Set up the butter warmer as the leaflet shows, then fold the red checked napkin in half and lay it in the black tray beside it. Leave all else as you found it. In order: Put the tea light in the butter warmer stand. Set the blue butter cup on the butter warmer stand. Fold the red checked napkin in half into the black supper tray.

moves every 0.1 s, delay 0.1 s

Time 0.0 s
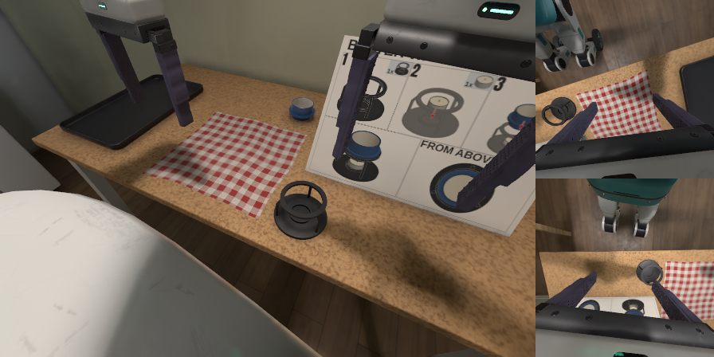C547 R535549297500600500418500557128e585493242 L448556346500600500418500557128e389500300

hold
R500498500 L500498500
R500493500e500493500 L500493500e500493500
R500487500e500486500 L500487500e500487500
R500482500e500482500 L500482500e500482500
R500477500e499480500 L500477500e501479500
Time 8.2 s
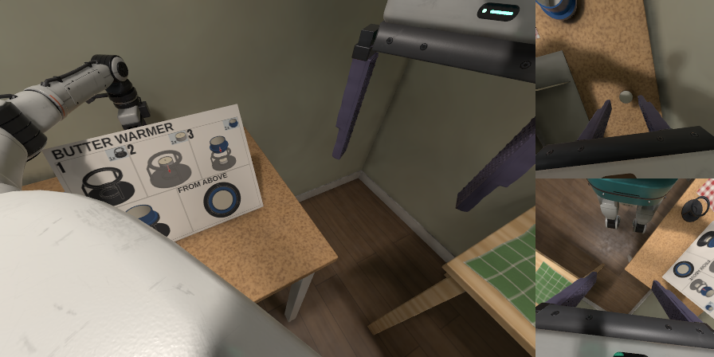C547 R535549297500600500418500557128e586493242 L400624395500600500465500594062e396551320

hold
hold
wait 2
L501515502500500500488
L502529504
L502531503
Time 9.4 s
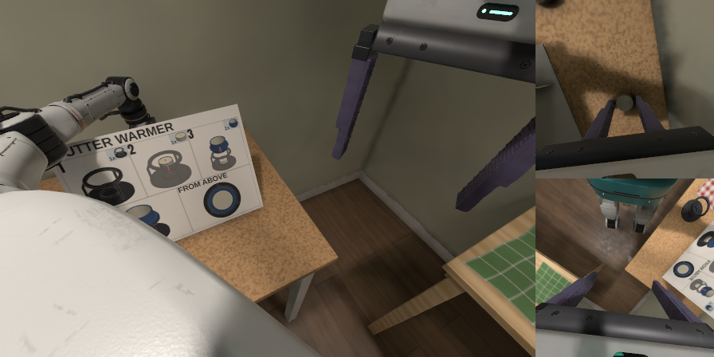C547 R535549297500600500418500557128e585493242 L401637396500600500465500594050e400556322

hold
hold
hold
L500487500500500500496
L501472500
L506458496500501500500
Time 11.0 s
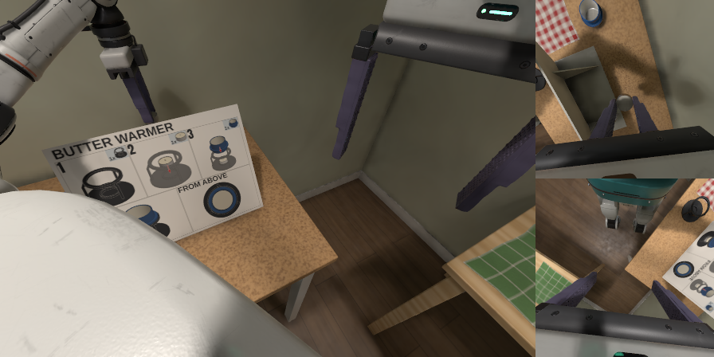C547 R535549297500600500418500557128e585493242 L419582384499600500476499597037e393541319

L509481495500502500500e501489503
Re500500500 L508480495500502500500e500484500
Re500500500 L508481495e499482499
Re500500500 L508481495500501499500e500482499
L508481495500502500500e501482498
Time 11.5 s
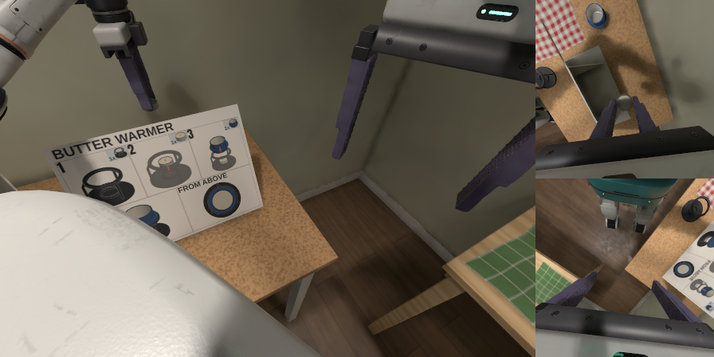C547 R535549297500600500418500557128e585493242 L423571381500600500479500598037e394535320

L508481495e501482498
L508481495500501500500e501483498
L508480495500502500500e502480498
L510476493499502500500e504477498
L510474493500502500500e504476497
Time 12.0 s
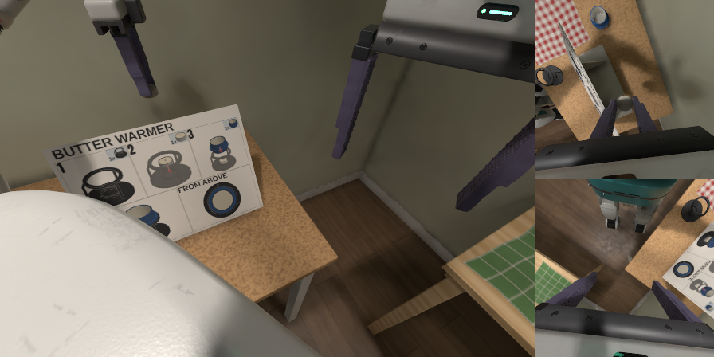C547 R535549297500600500418500557128e585493242 L428560378500600500482500598037e394524319

L507480495e503481497
L504489497
L501496499
hold
L500500500
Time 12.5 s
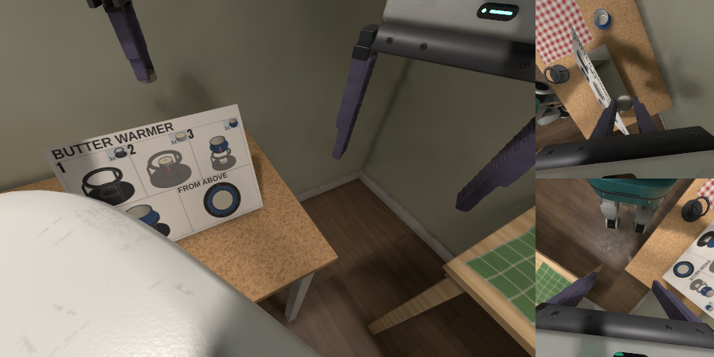C547 R535549297500600500418500557128e585493242 L431552376500600500484500599037e396517318

hold
hold
B494500498
B486500496
B476500493
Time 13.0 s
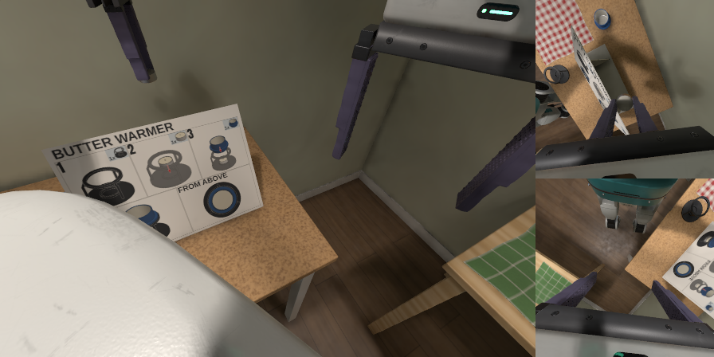C547 R535549297500600500418500557128e585493242 L431552376500600500484500599037e396517318

B467500490
B458501488
B451501486
B445501484
B440501482
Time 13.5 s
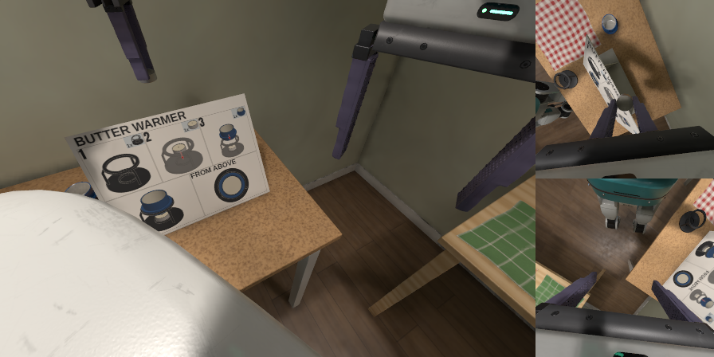C547 R535549297500600500418500557128e585493242 L431552376500600500484500599037e396517318

B436501481
B434501480
L500500500 B432501480
B432501480
B433501480
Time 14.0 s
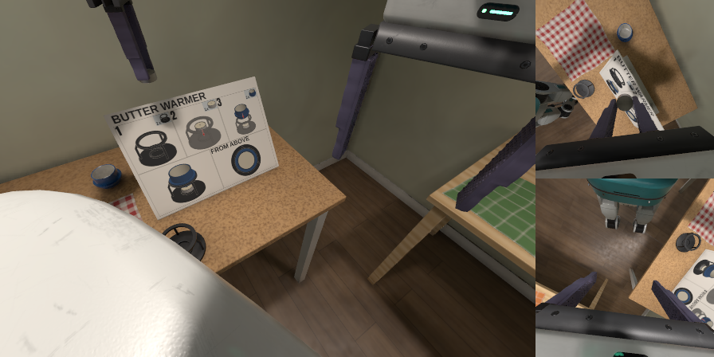C547 R535549297500600500418500557128e585493242 L431552376500600500484500599037e396517318

B436501480
B440501482
B446501484
B452501486
B459501488
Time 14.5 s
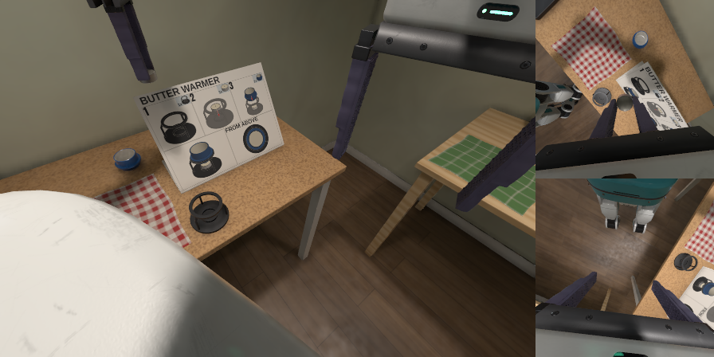C547 R535549297500600500418500557128e586493242 L431551376500600500484500599037e396517318

B467500490
B475500492
B485500495
B494500498
hold
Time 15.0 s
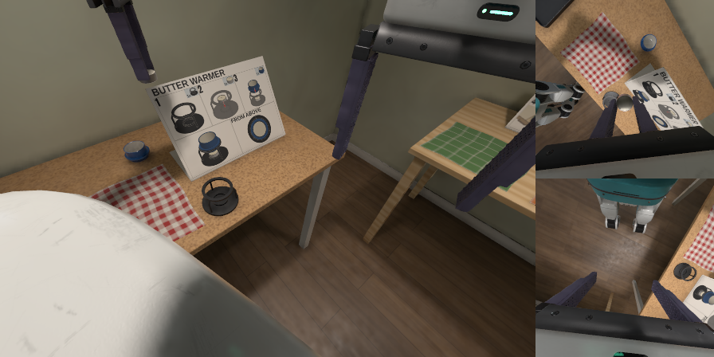C547 R535549297500600500418500557128e586493242 L431551376500600500484500599037e396517319

hold
hold
hold
hold
hold
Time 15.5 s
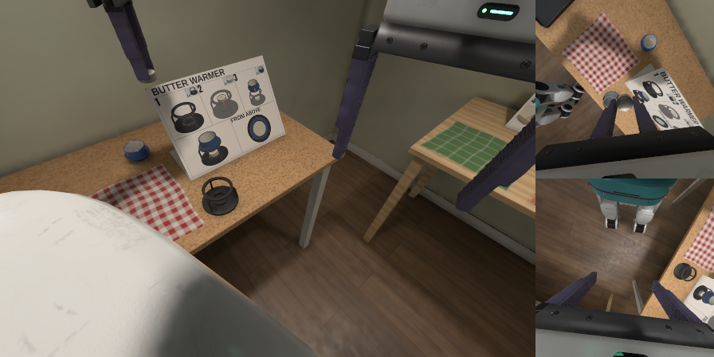C547 R535549297500600500418500557128e585493242 L431552376500600500484500599037e396517318

L505513497
L513525491
L527527482
L541522473
L549518467
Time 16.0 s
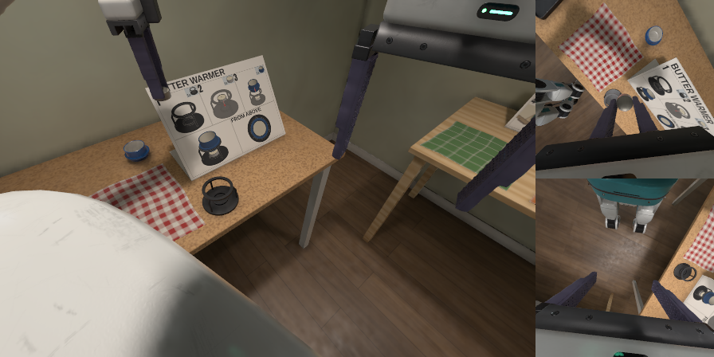C547 R535549297500600500418500557128e586493242 L440561370499600501484499599037e394521318

L548518467e506495504
L539532473e504498503
L528548482
L515559490
L506562496
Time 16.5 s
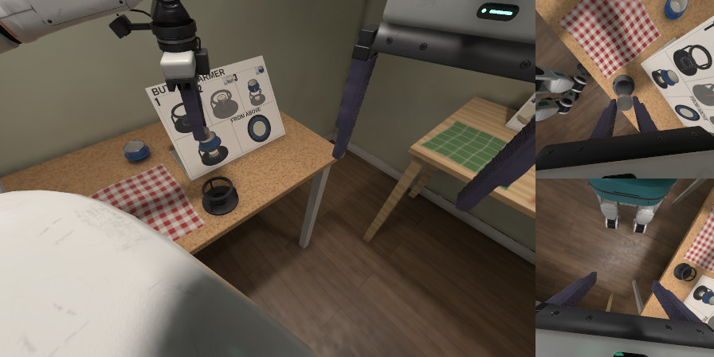C547 R535549297500600500418500557128e585493242 L460580357499600500484499599037e396521320

L503563498
L502562498500500499500e500518503
L501555499
L500544500
L500526501
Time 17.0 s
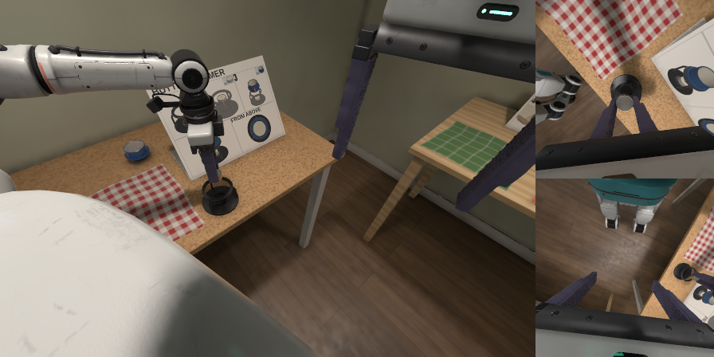C547 R535549297500600500418500557128e585493242 L462612355500600499484501599037e396530321

L500511501
L500503500
hold
L500500500
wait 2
L498506501
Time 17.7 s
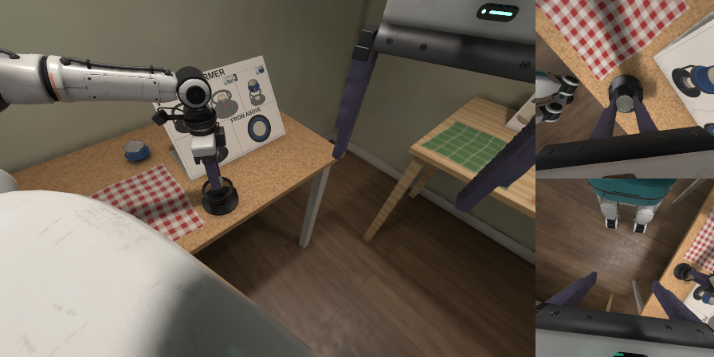C547 R535549297500600500418500557128e585493242 L462617355500600500484500599037e397531322

L497513503
L498522502
L499528501
L500529500e504510504
L500526500
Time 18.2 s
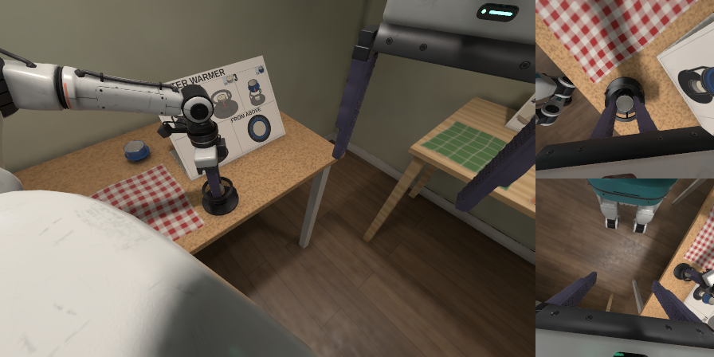C547 R535549297500600500418500557128e585493242 L461627356500600500484500599037e399532323

L500519500
L500511500
L500505500
hold
hold
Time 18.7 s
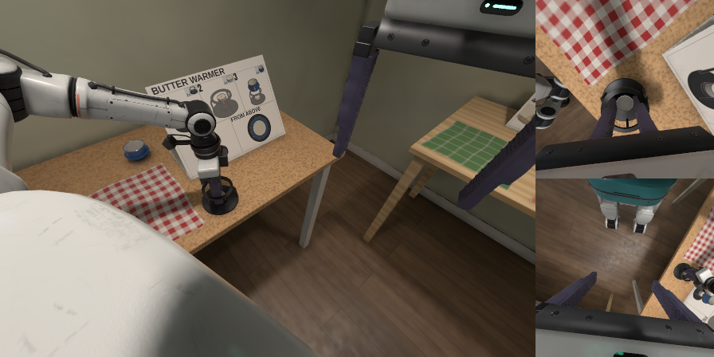C547 R535548297500600500418500557128e585493242 L461634356500600500484500599037e400535325

L500501500500500500510
L500501500500500500506
hold
hold
L500500500
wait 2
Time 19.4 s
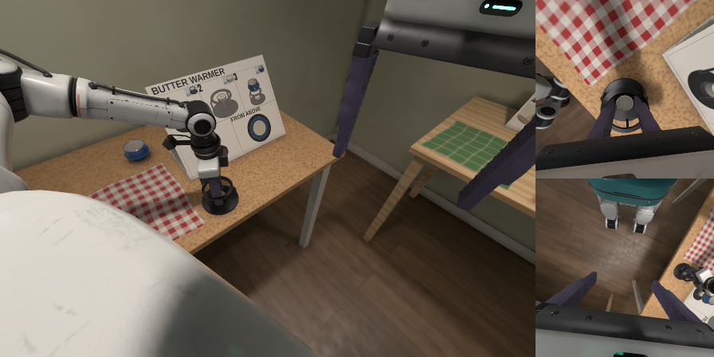C547 R535548297500600500418500557128e585493242 L461634356500600500484500599043e400535325

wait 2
L500490500
L500479500
L500467500
L500458500
L499449501500497500500
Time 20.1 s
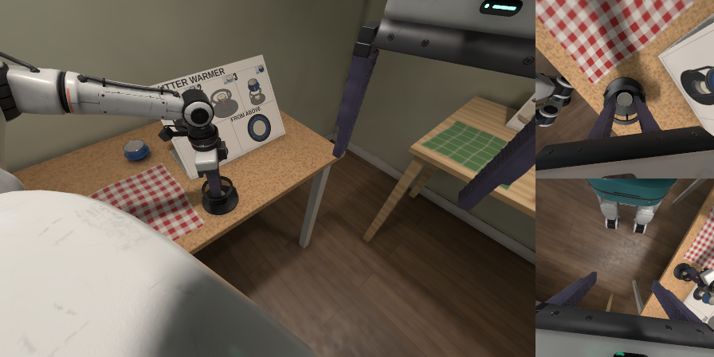C547 R535548297500600500418500557128e585493242 L461626356500600500484500599043e398534323

L497444502500495500500
L495441503500493500500
L494441503501491500500
L494441504501490500500e499489498
L492442505500489500500e500487499
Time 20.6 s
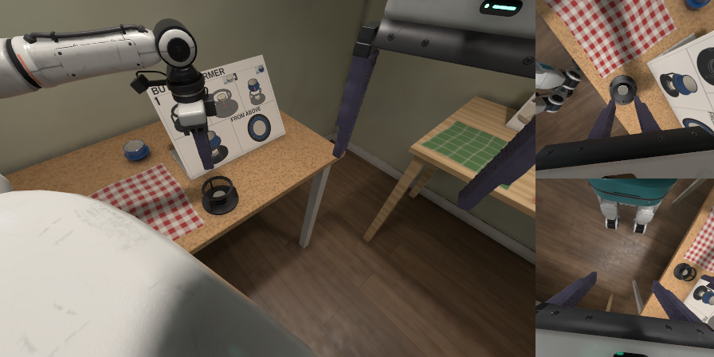C547 R535548297500600500418500557128e585493242 L459595357501600502474498596043e393531319

L484446510500488500500e500490499
L475453515501485500500e498494497
L465465521502478499500e494499494
L457478525503472499500
L451490529503470499500
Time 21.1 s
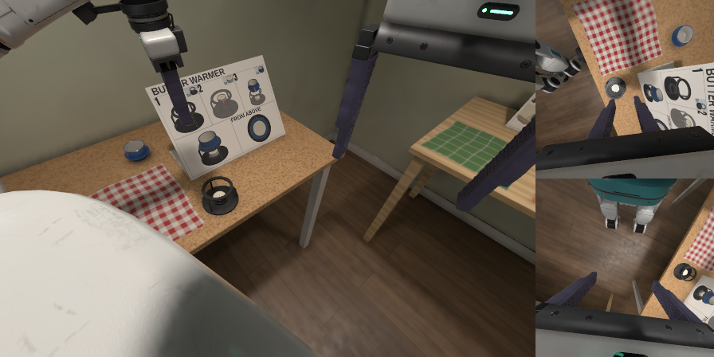C547 R535549297500600500418500557128e585493242 L448568364502600505448497585043e392527317

L448497531503471499500
L448500531503472499500
L447501531504473499500
L447501532504473500500
L447501532503472500500
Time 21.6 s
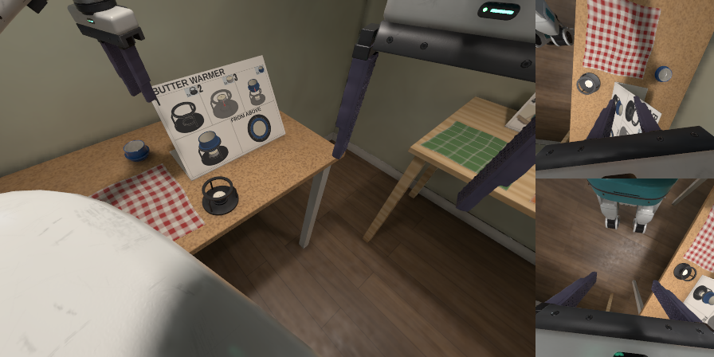C547 R535549297500600500418500557128e585493242 L420566380502599511411497546043e387531313

L448502532504472500500
L448506531504471500507
L452517528504472500500
L458529525504474500526e504499503
L469542519504480500500e499503500
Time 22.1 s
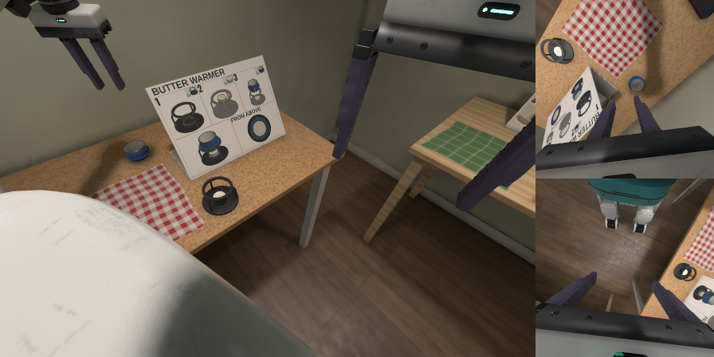C547 R535549297500600500418500557128e585493242 L393569396497599515400498495043e390529316

L479551514503485500540
L486558509502488500500
L491560507502489500513
L493559505503490500500
L494555505502492500500
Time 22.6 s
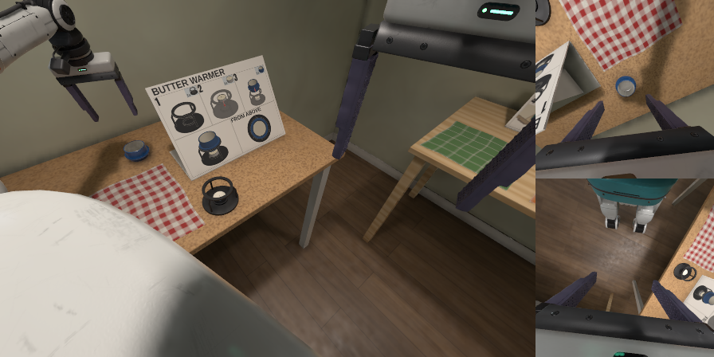C547 R535549297500600500418500557128e585493242 L382597403493598517406499465100e390533316

L495543505501495500500
L497530505
L499515503
hold
hold
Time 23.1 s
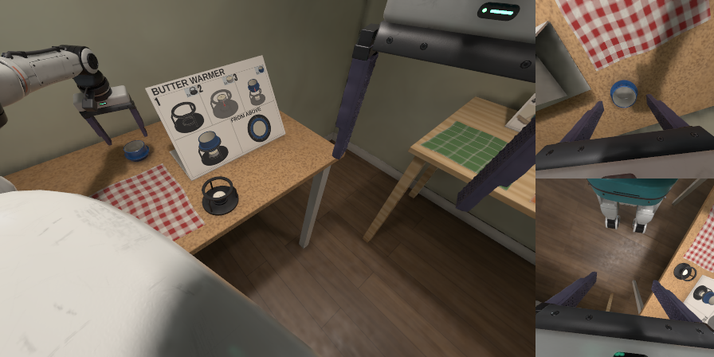C547 R535549297500600500418500557128e585493242 L379617405492598518409500458100e394536320

hold
hold
L499509501500500500489
L499517503
L499523505
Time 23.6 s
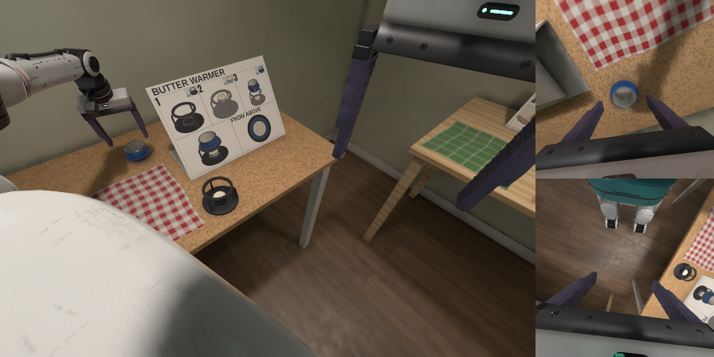C547 R535549297500600500418500557128e585493242 L379619405492598518409500458100e394537320

L499526506
L498526505
L498522504
L499512503
hold
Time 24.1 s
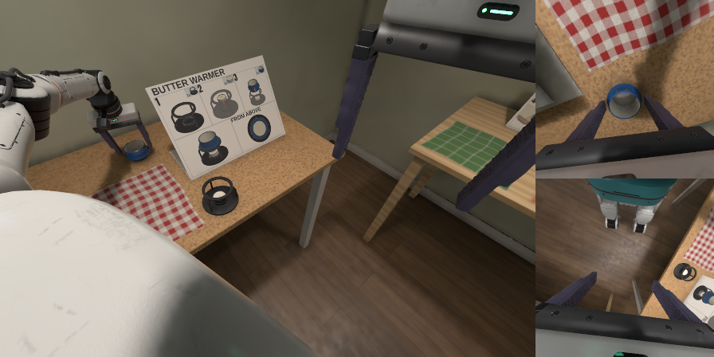C547 R535549297500600500418500557128e585493242 L378632408492598518409500458089e402543326

hold
L500500500501500500477
hold
hold
L500500500
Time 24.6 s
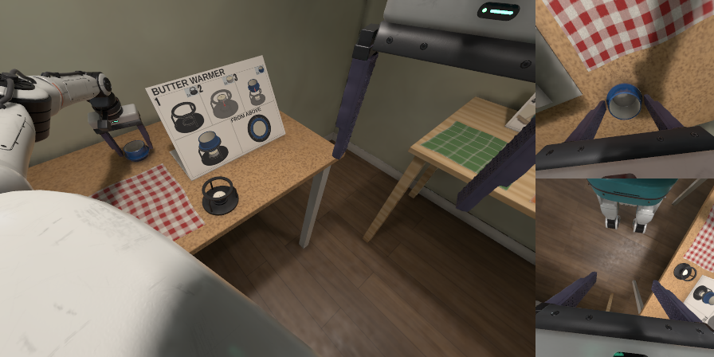C547 R535549297500600500418500557128e585493242 L378632408492598519409501458087e402544326

hold
L500500500500500500494
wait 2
L500486500
L501472496498501501500e489481494
L506468480492503506500
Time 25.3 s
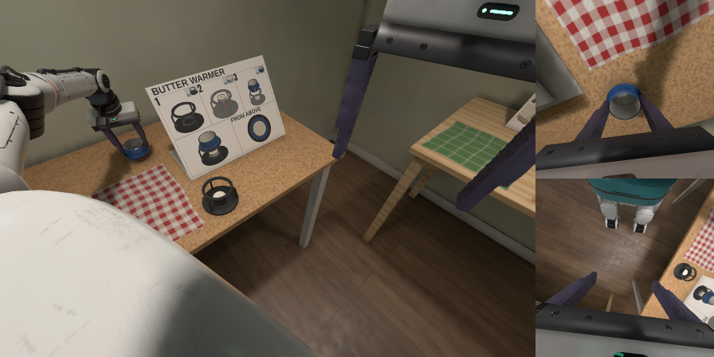C547 R535549297500600500418500557128e585493242 L378628408492598518409500458069e401542325

L513470464487505512500
L516473453483507518500
L517477445479509521500
L520479443477509522500
L523479444477509522500
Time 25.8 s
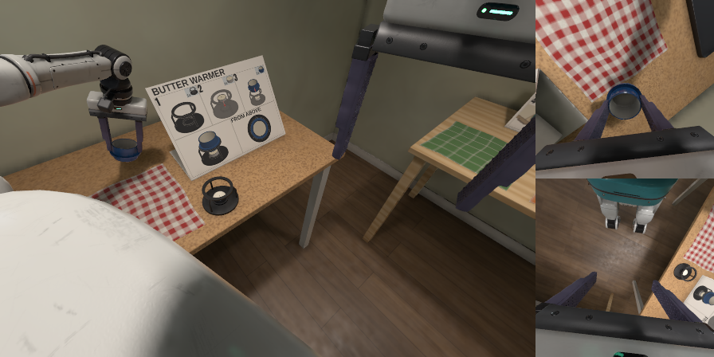C547 R535549297500600500418500557128e585493242 L386613385464593494410464475069e392534318

L529480449477509522500
L536482456478508521500
L547489465492502507500
L556496473509495489500
L561499480517492480500
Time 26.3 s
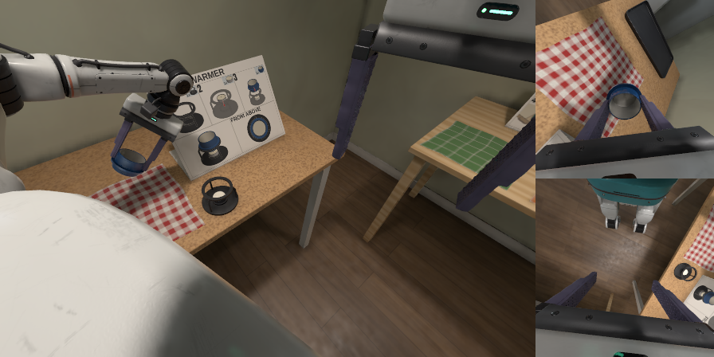C547 R535549297500600500418500557128e585493242 L406605362440577478422438497069e399532324

L565500487518491479500
L568502493518491480500
L569502497517491481500
L568502497517491481500
L566503498517492481500e503495502
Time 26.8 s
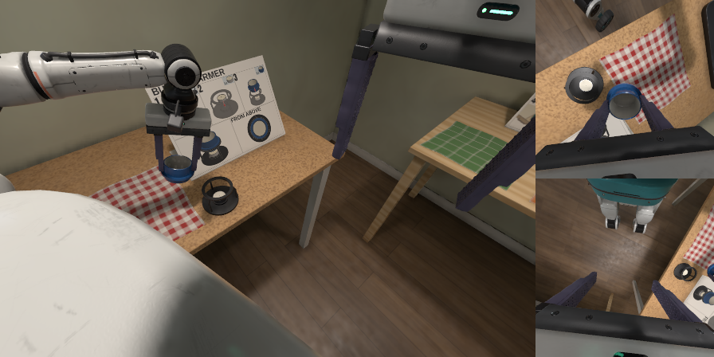C547 R535549297500600500418500557128e585493242 L441605357473596502409475467069e394533320

L551511498513494484500
L534518499508497490500
L517517499503499495500
L506510499501499498500
hold
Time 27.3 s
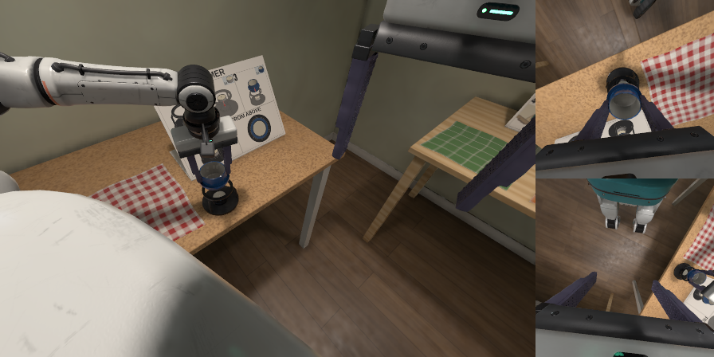C547 R535549297500600500418500557128e585493242 L461612357491598518409499458069e396532322

hold
hold
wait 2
L500502500
L501506500
L501512500
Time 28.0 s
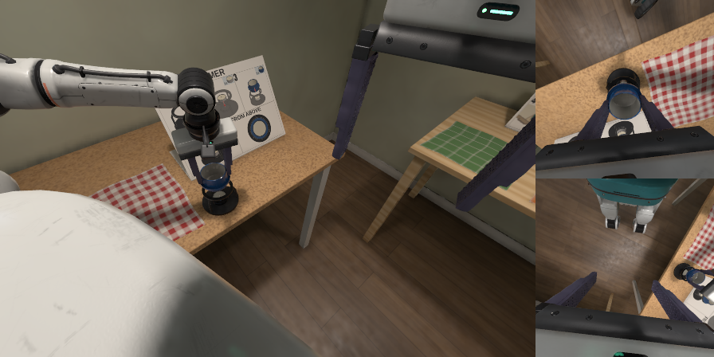C547 R535549297500600500418500557128e585493242 L461612357491598518409500458069e396533322

L500517500
L500518500500500499500
L500516500
L499510500
L500503500
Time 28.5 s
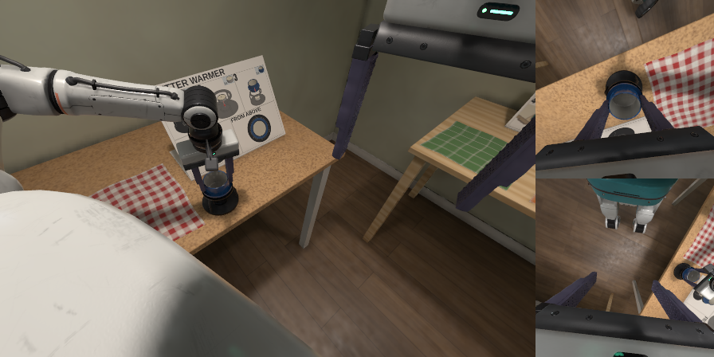C547 R535549297500600500418500557128e585493242 L461621357492598518409500458069e398534323

hold
hold
L500500500500500500517
hold
hold
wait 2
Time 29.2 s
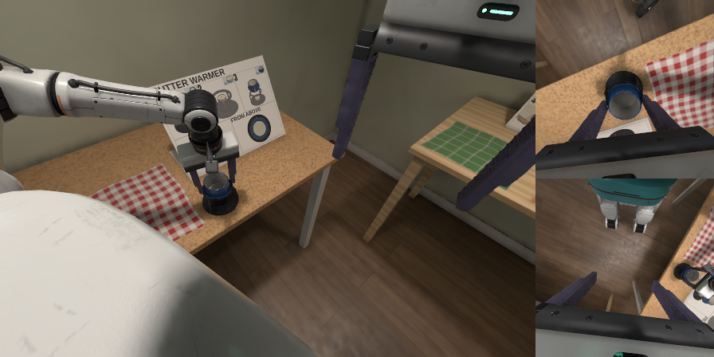C547 R535549297500600500418500557128e585493242 L461622357492598518409500458086e398534323

hold
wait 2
L500486500
L500471500
L500468500
L500473500
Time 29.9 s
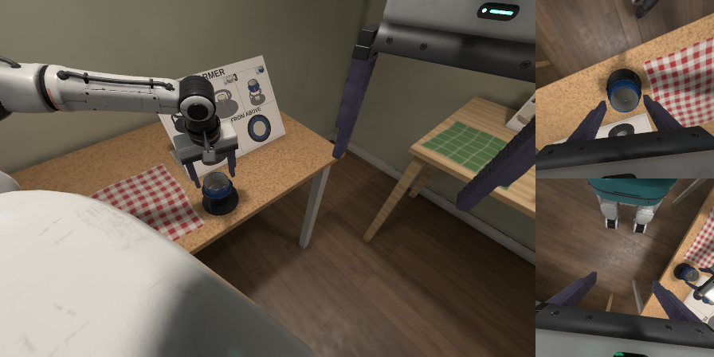C547 R535549297500600500418500557128e585493242 L461614357492598518409501458086e396534322

L500484500
hold
hold
L500500500
B500500501
B495500507
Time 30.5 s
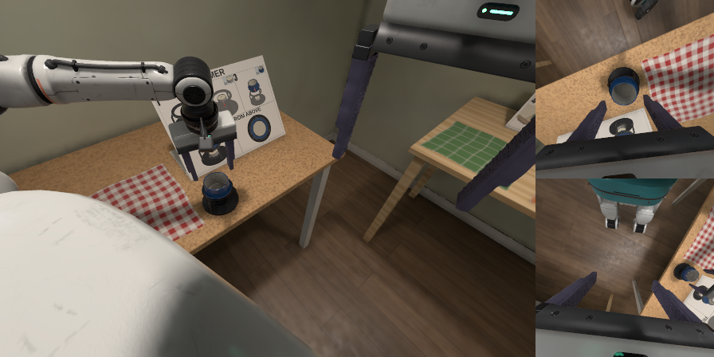C547 R535549297500600500418500557128e585493242 L461608357492598518409500458086e396533321

B486500517
B475499530
B466499542
R498499499 L498500499 B457498553
L498500499 B451497561
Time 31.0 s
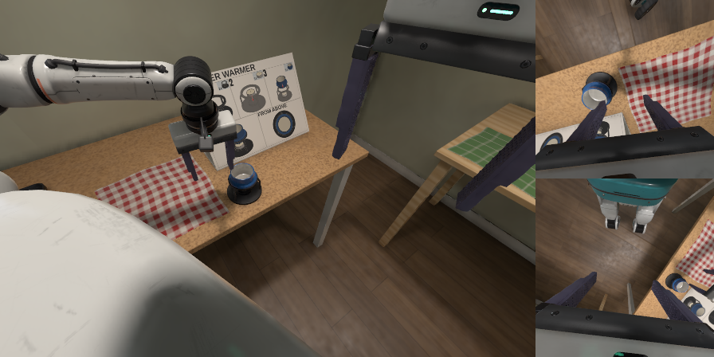C547 R535549297500600500418500557128e587493242 L461608357492598518409500458086e399532325

B445497567
B442496572
B440496575
R500500500 B439496576
R500500500 L500500500 B441496574
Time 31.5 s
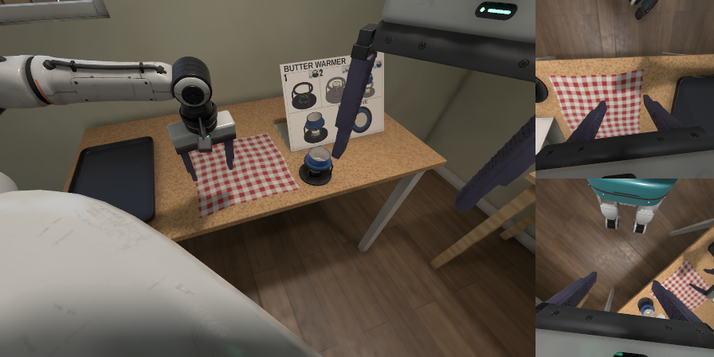C547 R535549297500600500418500557128e588493242 L461608356492598518409501458086e400533326

B444496569
B449496563
B455497555
B464498546
L502500501 B473499535
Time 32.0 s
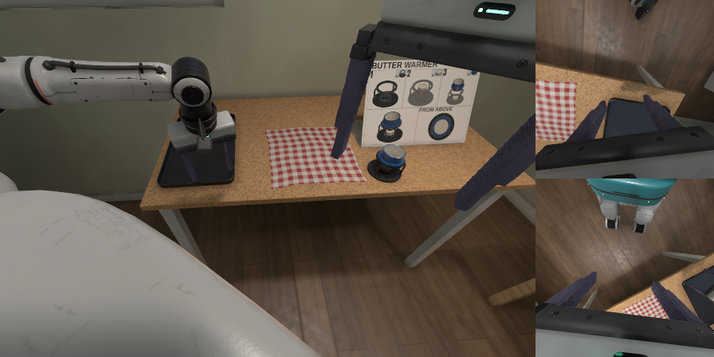C547 R535549297500600500418500557128e587493243 L461608357492598518409501458086e398533324

R502501501 B482500523
B492500511
R502500500 L502500501 B502500506
L502501501 B513501512
B523501523
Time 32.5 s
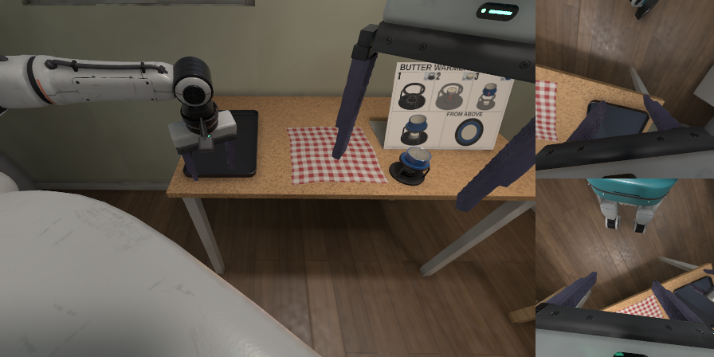C547 R535549297500600500418500558128e585493242 L461608357492598518409501458086e396533321

R499501502 L498501501 B533501535
B541502544
B549502552
B555503559
B560504565
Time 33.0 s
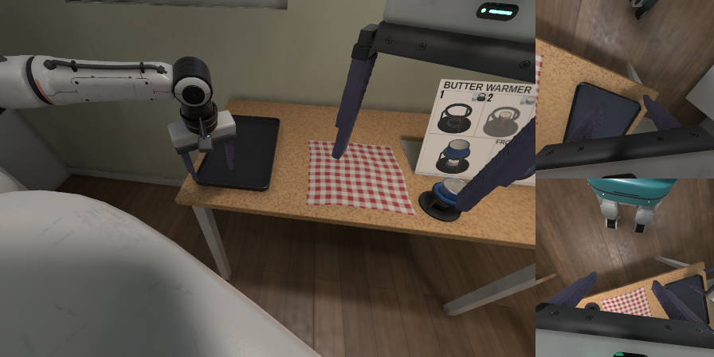C547 R535549297500600500418500557128e584493238 L461608357492598518409501458086e396533321

L499501500 B564504568
R499500501 B566504570
B567504571
B566505570
B563504567
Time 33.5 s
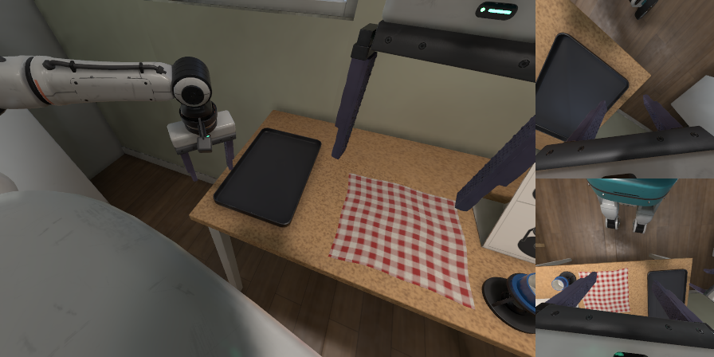C547 R535549297500600500418500557128e583493237 L461608356492598518409501458086e396533320

B558504563
B553503557
B546502549
L500500500 B538501540
B529501531
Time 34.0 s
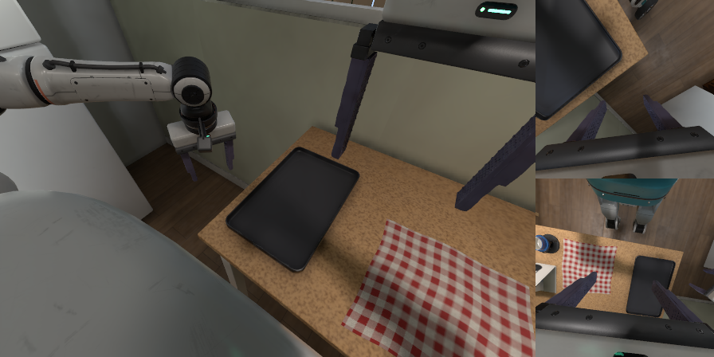C547 R535549297500600500418500557128e584493239 L461608356492598518409500458086e395533320

L500499499 B519501521
R500500499 B509500510
L501499499
hold
hold
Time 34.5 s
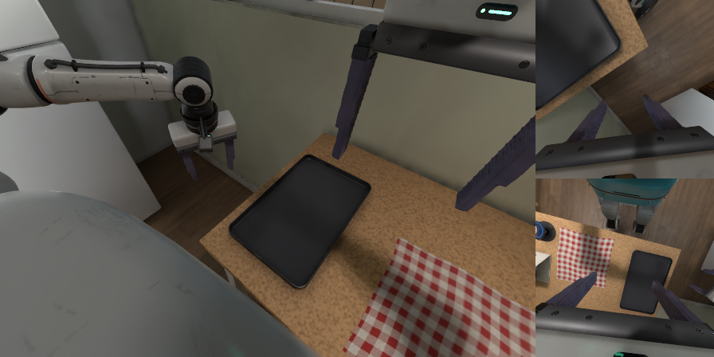C547 R535549297500600500418500557128e585493242 L461608357492598518409500458086e395533321

hold
hold
L500500500
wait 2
R509509495500504495500 L506501496500504500500
R519520489499509489500 L513501492499510501496
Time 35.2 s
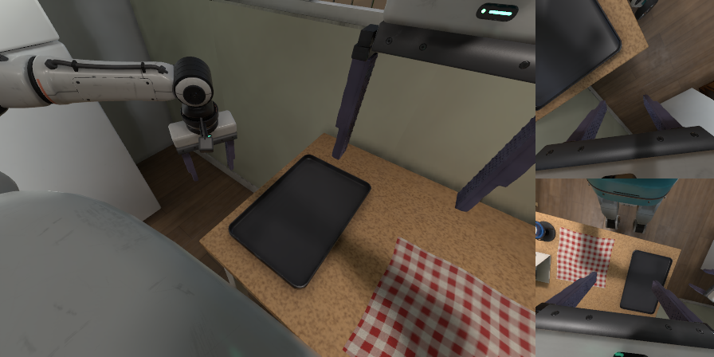C547 R535549297500600500418500557128e585493242 L461608357492598518409500458086e396533321

R530531481499515482500 L525502485499518502500
R538538476498519477500 L536503478499525502492
R544541473498521475500e492494501 L543504473498531502500
R546540472498521474500 L546505471497533503495
R546538470498521473500 L548505471498534503500e542491521
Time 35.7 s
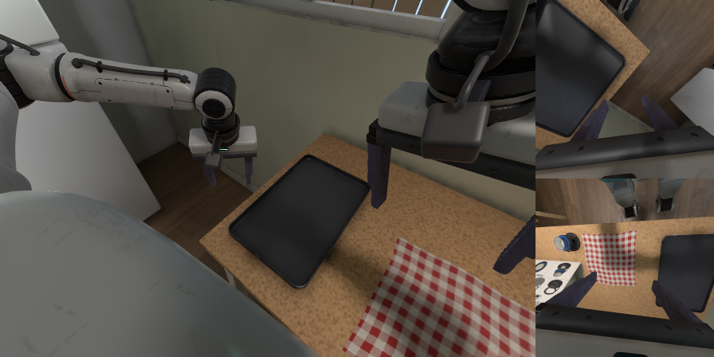C547 R553566287533594493443526578128e584491241 L476609347496598518400497495078e405531328

R546537470499522476484 L548505470498534502496e543492518
R544538471504524490500 L547505470497534502500e545495515
R541539472510525504467 L547505470497534502496e546498512
R542538472514525511500 L548504470498534502500e548498509
R541537473515525513483 L546504470498534503496e552498505
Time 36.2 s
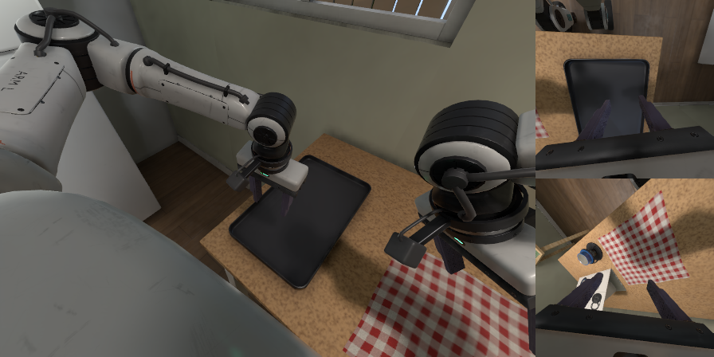C547 R577588270550583476491533594095e590495240 L502613331501599515418493557065e431528337

R542535474515526512500 L546504470497533502500e552500501
R543533475514526512484 L547504470497533502496
R543531476513525512500 L546504470498533502500
R543531477514524511483 L544505471498533502496
R542532478514524511500e519548425 L544505471498533502500
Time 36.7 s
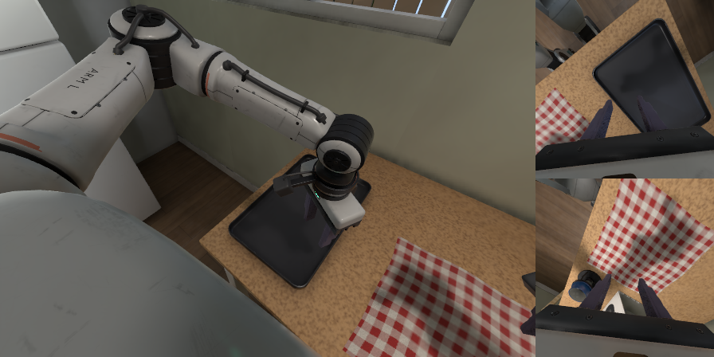C547 R601606256518597484533510594062e615508205 L528614314503600509469493595057e459528338

R540532479513524511500e510557428 L545505470498534502496
R531530483509517507500e501541453 L546504470498534502500
R516527491504508502500e499523481 L545505470498534502496e545508478
R505516498 L543506472498534502500e543508474
L541507474498532502500
